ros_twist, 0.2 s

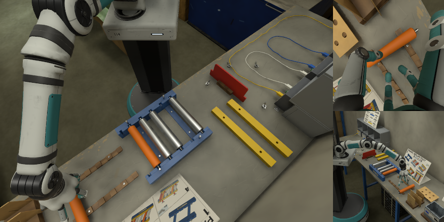R 825 -136 106, 21 -23 -95, -64 70 -31, 53, tips 0 -35 146, 112 -36 129, 20 27 147, -20 27 147, -113 -37 129. Camera 759 256 721, -43 -10 -90, -9 99 -7

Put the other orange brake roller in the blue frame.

twist: {linear: {x: 0.028, y: -0.029, z: -0.063}, angular: {x: -0.06, y: -0.07, z: -0.01}}
gripper: {position: 0.052}
thumb: {thumb_x: 0.000, thumb_y: 0.000, thumb_z: 0.000}
index: {index_x: 0.000, index_y: 0.000, index_z: 0.000}
middle: {middle_x: 0.000, middle_y: 0.000, middle_z: 0.000}
ring: {ring_x: 0.000, ring_y: 0.000, ring_z: 0.000}
little: {little_x: 0.000, little_y: 0.000, little_z: 0.000}
